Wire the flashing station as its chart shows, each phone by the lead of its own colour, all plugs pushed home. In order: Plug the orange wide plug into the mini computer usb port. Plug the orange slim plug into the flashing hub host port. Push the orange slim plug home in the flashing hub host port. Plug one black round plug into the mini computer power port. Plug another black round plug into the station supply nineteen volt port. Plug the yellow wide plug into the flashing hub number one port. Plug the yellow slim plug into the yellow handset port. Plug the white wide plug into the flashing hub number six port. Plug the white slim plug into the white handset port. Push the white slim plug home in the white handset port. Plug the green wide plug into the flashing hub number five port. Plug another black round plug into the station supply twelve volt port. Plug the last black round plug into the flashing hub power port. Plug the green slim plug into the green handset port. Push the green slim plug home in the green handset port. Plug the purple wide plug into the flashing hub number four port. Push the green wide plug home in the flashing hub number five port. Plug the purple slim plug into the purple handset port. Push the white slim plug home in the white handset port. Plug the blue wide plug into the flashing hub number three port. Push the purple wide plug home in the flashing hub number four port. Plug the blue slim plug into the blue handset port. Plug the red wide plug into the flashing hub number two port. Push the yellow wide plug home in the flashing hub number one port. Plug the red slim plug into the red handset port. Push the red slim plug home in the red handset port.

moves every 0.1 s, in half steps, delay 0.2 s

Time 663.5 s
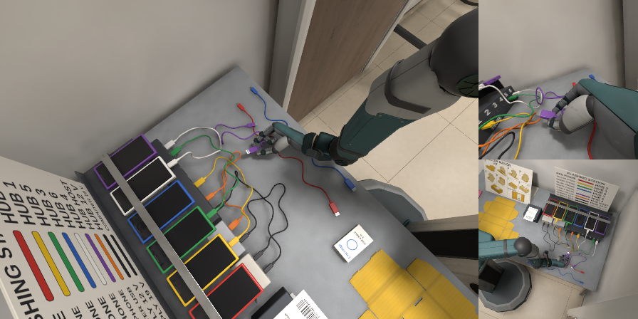C571 R502672311417547470466500594005t515532625i516558626m507545562e565562298

hold
hold
hold
hold
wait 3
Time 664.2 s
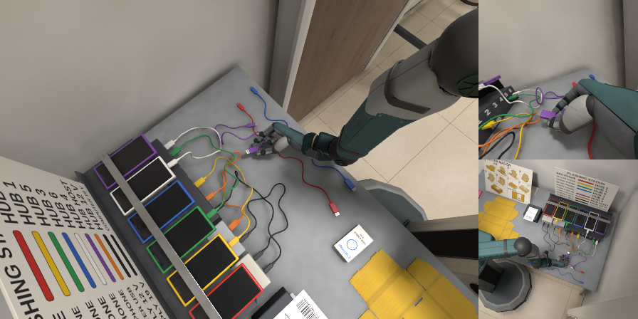C571 R502672311417547470466500594005t515532625i516558626m507545562e565562298

hold
hold
hold
hold
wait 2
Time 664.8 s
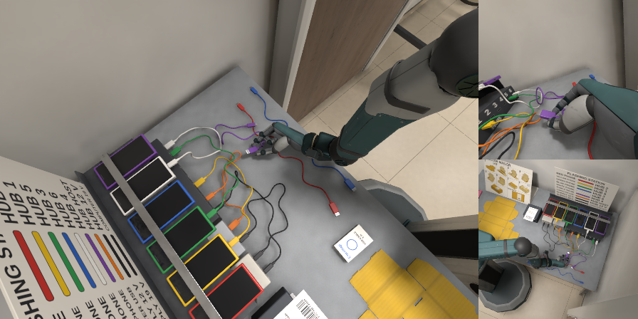C571 R502672311417547470466500594005t515532625i516558626m507545562e565562298

hold
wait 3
R497480504
R493462508
R490452510
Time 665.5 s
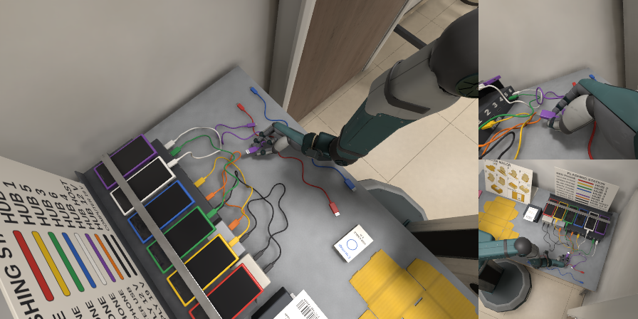C571 R502672311417547470466500594005t515532625i516558626m507545562e565562298

R485454510501500497500
R472448515504498491500
R461444521506496483500
R453440523507494480500
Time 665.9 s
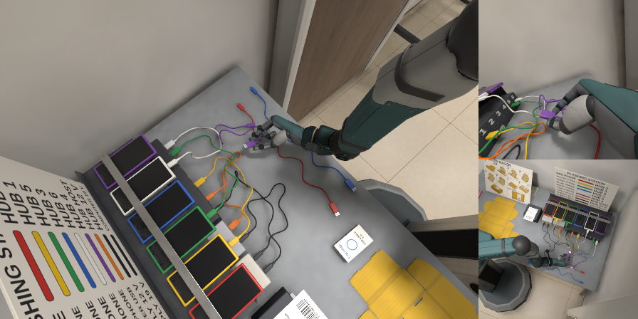C571 R500663313417548471466500594005t515532625i516558626m507545562e565554298

R449440523508492477500t501513497i502488496
R447442524510492476500t501512497i502489496
R450446525508492477500t501514496i502487495
R468464517506494485500t502516496i503485495
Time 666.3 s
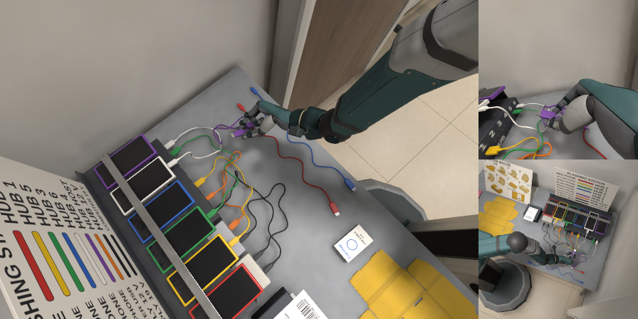C571 R492652317425559470463500593005t515531625i516557626m507545562e568540298

Rt502518494i503483494
Rt501516495i502485495
Rt501512497i501488496
hold
